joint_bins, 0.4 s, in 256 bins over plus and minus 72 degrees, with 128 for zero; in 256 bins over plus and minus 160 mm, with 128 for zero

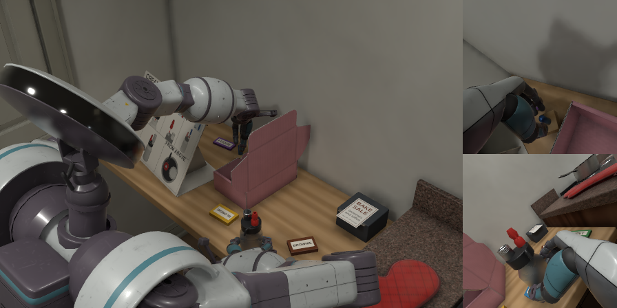R joints 80 15 -124 109 -12 -100 -162, 585 105 68, 73 56 -38, 61 -79 0, 59, tips 22 16 153, 29 96 155, 6 96 154. L joints 97 28 -123 41 76 -58 80, 921 464 77, -12 1 -99, -59 -81 6, 27, tips 22 -34 153, 33 -82 155, 9 -82 154. Torso joints 542. Base. Camera -280 -701 1299, 56 57 -60, 69 -72 -3

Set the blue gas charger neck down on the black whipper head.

128 128 128 128 128 128 128 96 128 128 128 128 128 128 128 128 128 125 126 129 124 128 129 127 58 128 128 128 128 128 128 128 128 128 128 128 128 128
